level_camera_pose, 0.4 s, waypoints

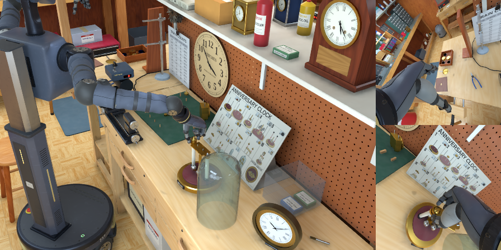R 29 932 1349, 0 100 0, 85 0 53, 16, tips 15 25 124, 15 69 125, 6 43 74, -10 40 65, -22 39 59. L -581 655 2196, 0 100 0, -48 0 -88, 96, tips 15 12 123, 21 -106 124, 4 -106 125, -13 -107 122, -28 -104 102. Base. Camera 1111, 0 54 84, 100 0 0
R507733587500600500585500553016t500500500i500500500m500500500r500500500l500500500 L355664799500600500452500412096t500500500i500500500m500500500r500500500l500500500 B500500500

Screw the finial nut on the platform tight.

Rl501500501
